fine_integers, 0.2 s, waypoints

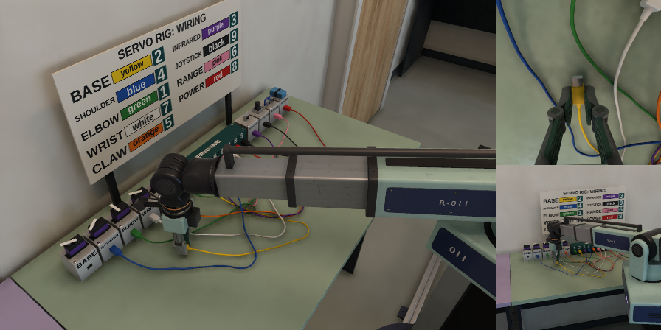R 528 -505 835, 0 0 -100, -74 -68 0, 15. Base. Camera 752 72 1608, -44 -62 -65, -82 58 1
52835,-50482,83491,-28731,12624,29,1477,0,0,0

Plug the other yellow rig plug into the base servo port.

55102,-50744,88291,-28213,13742,27,0,-21,-6,0
